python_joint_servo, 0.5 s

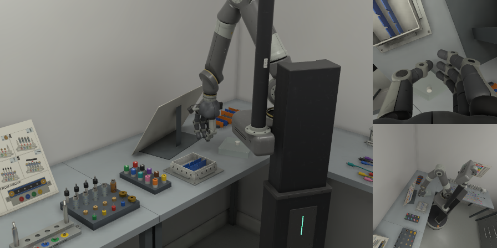R joints -45 23 -11 139 6 15 14, 373 202 99, 10 2 -99, 98 14 10, 7, tips 0 -16 176, 30 14 178, 0 14 178, -30 14 178. Torso joints 858. Camera -1583 871 976, 89 -26 -37, -28 -96 1
arm.servo_j([-0.790, 0.402, -0.200, 2.430, 0.108, 0.259, 0.236])
arm.gripper.move(0.007)
arm.move_thumb(0.000, -0.016, 0.176)
arm.move_index(0.030, 0.014, 0.178)
arm.move_middle(0.000, 0.014, 0.178)
arm.move_ring(-0.030, 0.014, 0.178)
torso.move(0.858)

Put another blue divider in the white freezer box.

arm.servo_j([-0.544, 0.473, -0.256, 2.289, 0.159, 0.348, 0.147])
arm.move_middle(0.000, 0.013, 0.178)
torso.move(0.856)
